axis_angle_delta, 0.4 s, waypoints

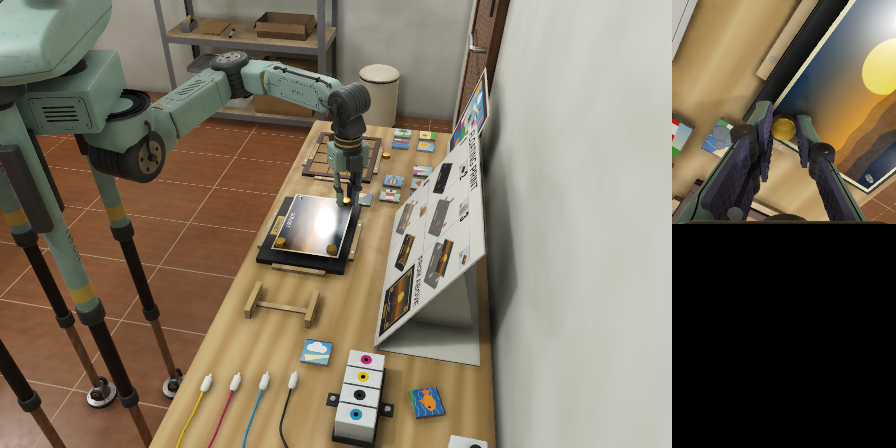R 680 58 57, 0 0 -100, -95 -32 0, 20. Base. Camera 562 -920 757, 7 78 -62, 100 -9 1

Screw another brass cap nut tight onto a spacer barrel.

position: 0.0 0.1 0.0; rotation: 0.00 0.00 -1.00 55.5; gripper: 1.2
base: 0.0 0.0 0.0
